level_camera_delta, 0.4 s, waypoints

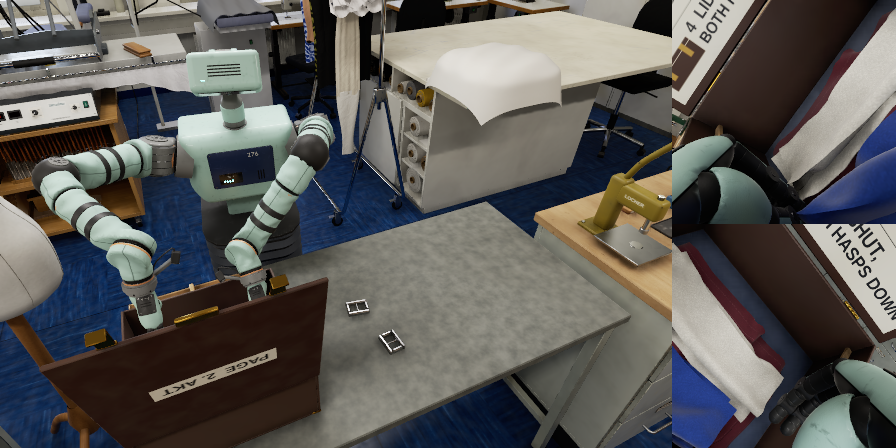R -403 743 611, -22 92 32, 32 37 -87, 22, tips 13 22 104, 18 57 106, 3 56 105. L -192 854 701, 13 99 -4, -36 9 93, 0, tips 10 -34 105, 18 -38 104, 3 -40 106. Base. Camera 935, -1 61 80, 100 2 0

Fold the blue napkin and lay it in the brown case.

R500500500500500500501t500500500i500500500m500500500 L495509515511499504500t509460475i497522486m502514491 B500500500
